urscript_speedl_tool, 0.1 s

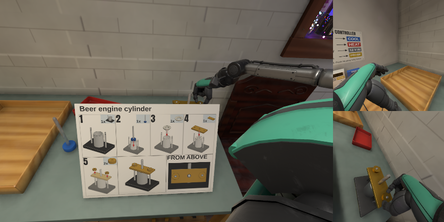R 172 413 544, 1 100 -1, -66 1 75, 12, tips 15 28 124, 15 65 125, 7 44 66, -10 40 59, -21 40 53. L -479 351 85, -9 67 73, 87 41 -27, 96, tips 15 12 123, 21 -106 124, 4 -106 125, -13 -107 122, -28 -104 102. Base. Head -41 37. Camera 555, 4 66 75, 100 -6 0

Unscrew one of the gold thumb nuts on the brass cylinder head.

speedl(in_tool([0.000, 0.000, 0.000, 0.00, 0.00, 0.00]), a=5) # right
rq_move(255) # right
set_thumb([0.010, 0.006, -0.001]) # right
set_index([0.000, 0.000, 0.000]) # right
set_middle([0.000, -0.001, 0.010]) # right
set_ring([0.002, -0.003, 0.011]) # right
set_little([-0.004, 0.000, 0.011]) # right
speedl(in_tool([0.000, 0.000, 0.000, 0.00, 0.00, 0.00]), a=5) # left
rq_move(0) # left
set_thumb([0.000, 0.000, 0.000]) # left
set_index([0.000, 0.000, 0.000]) # left
set_middle([0.000, 0.000, 0.000]) # left
set_ring([0.000, 0.000, 0.000]) # left
set_little([0.000, 0.000, 0.000]) # left
set_base([0.000, 0.000, 0.00])
set_head([0.00, 0.00])
